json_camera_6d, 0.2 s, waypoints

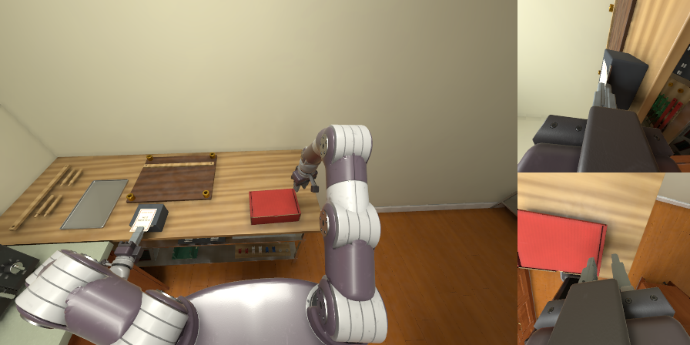R 188 66 869, -1 56 83, 91 -34 25, 30. L -508 248 815, -1 -67 74, 1 74 67, 0. Base. Camera 852, 0 -67 -74
{"right": {"position": [0.188, 0.066, 0.869], "rotation": [-0.421, -0.754, 0.505, 0.907, -0.342, 0.246], "gripper": 0.030}, "left": {"position": [-0.508, 0.248, 0.815], "rotation": [1.000, -0.013, 0.001, 0.009, 0.743, 0.670], "gripper": 0.000}, "base": [0.000, 0.000, 0.000]}

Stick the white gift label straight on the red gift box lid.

{"right": {"position": [0.188, 0.066, 0.870], "rotation": [-0.421, -0.754, 0.504, 0.907, -0.343, 0.245], "gripper": 0.030}, "left": {"position": [-0.508, 0.246, 0.785], "rotation": [1.000, -0.022, -0.006, 0.021, 0.763, 0.646], "gripper": 0.000}, "base": [0.000, 0.000, 0.000]}
